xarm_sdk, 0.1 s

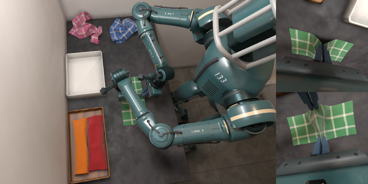R 352 -58 60, 38 0 -92, 2 -100 0, 4. L 457 -55 73, -9 0 -100, 1 -100 0, 4. Camera 511 372 1063, -12 -40 -91, -99 15 6
right.set_servo_cartesian([351.8, -58.0, 60.5, 179.7, -22.5, 1.0])
right.set_gripper_position(33)
left.set_servo_cartesian([457.5, -55.3, 72.5, -179.8, 4.9, 0.8])
left.set_gripper_position(34)

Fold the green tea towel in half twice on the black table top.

right.set_servo_cartesian([351.6, -56.1, 74.6, 179.7, -19.1, 0.7])
right.set_gripper_position(22)
left.set_servo_cartesian([458.1, -54.2, 80.8, -179.9, 5.5, 0.5])
left.set_gripper_position(47)
